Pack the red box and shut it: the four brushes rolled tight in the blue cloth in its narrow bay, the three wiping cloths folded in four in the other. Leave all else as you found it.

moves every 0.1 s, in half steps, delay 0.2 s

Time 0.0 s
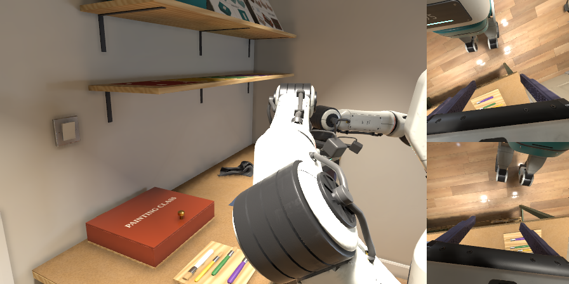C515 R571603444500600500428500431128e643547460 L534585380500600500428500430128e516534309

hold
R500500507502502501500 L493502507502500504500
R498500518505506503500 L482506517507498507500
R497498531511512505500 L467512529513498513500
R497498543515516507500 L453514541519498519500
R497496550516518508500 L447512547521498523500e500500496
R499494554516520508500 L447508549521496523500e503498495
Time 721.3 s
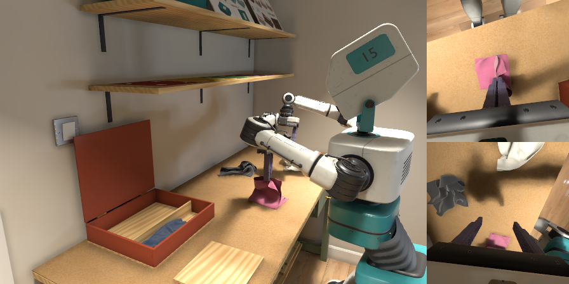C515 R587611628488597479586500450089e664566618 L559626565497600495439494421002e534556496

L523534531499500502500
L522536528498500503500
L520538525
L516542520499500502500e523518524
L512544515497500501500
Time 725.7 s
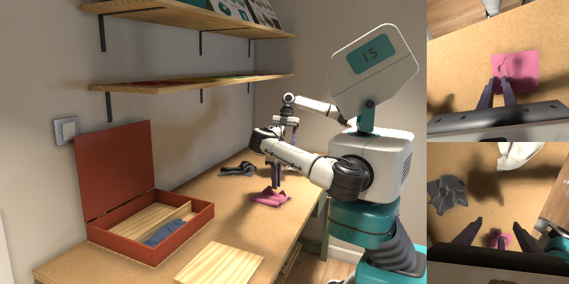C515 R587611628488597479586500450089e664566618 L571641581504600505438506421020e542567508

L494476494
L494476494
L497480493
L498486496
hold
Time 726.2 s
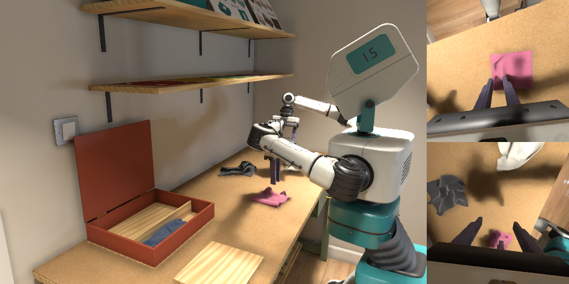C515 R587611628488597479586500450089e664566618 L570634580504600505439507421027e540563506

L500498500500500500503
hold
L500500500
hold
hold
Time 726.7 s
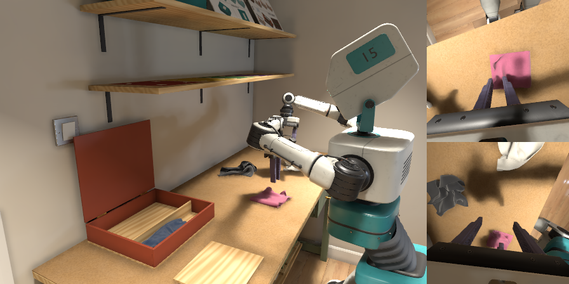C515 R587611628488597479586500450089e664566618 L570632579504600505438507422031e540562505

hold
L492504490
L483506478500500500504
L473508464
L467508455500500500507
L466510450e462494452
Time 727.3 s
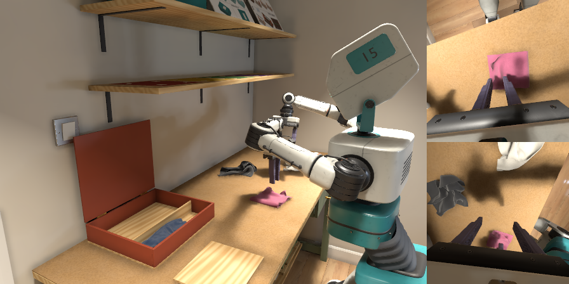C515 R587611628488597479586500450089e664566618 L568633577504600505438507422030e538562503

L466510450e464494451
L464510451500500500503e466498453
L466510453498500499504
L472508461
L479506473
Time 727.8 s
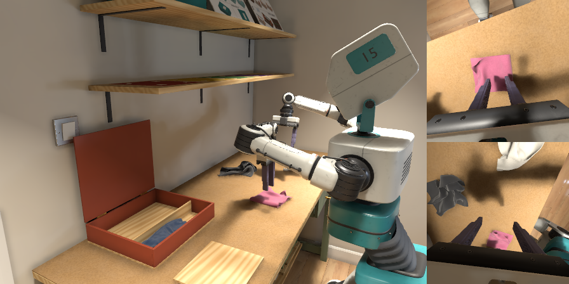C515 R587610628487597479586500450089e664566618 L559635564504600506438507422040e527561490

L489504484
hold
hold
hold
L500506500
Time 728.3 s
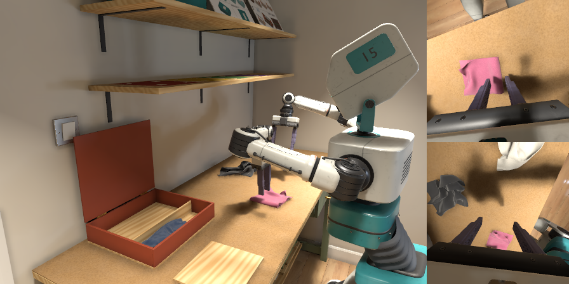C515 R587611628488597479586500450089e664566618 L554637557505600506438507422041e523562484

L500512500
L500518500
L502522501
L502526501
L500526500
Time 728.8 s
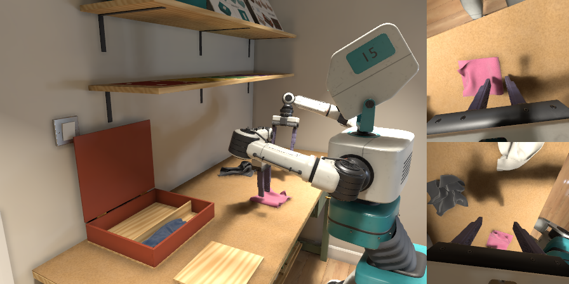C515 R587611628488597479586500450089e664566618 L554639557504600505438507421041e523564484

L498526499
L500524500
L499520502502500501500
L500514500
L500508500
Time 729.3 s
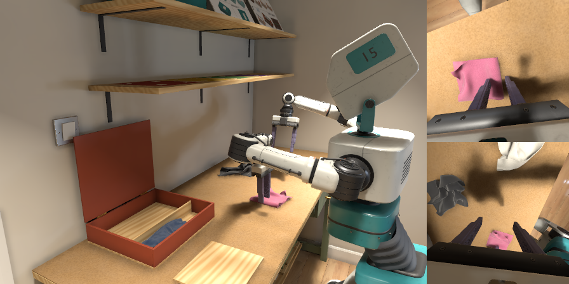C515 R587611628488597479586500450089e664566618 L554646557504600505438507421041e523567485

hold
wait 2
L500500500
L500502500
L500506500
L500508500
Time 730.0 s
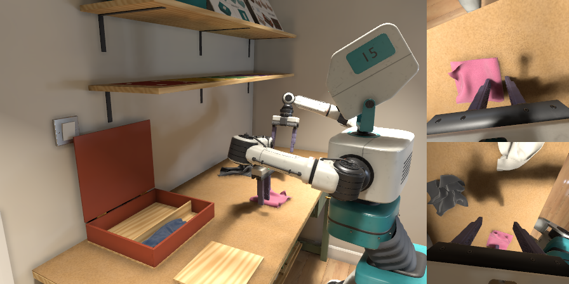C515 R587611628488597479586500450089e664566618 L554648557504600506438507422041e523568485

L500506500
L500506500
L500506500
L500506500
hold
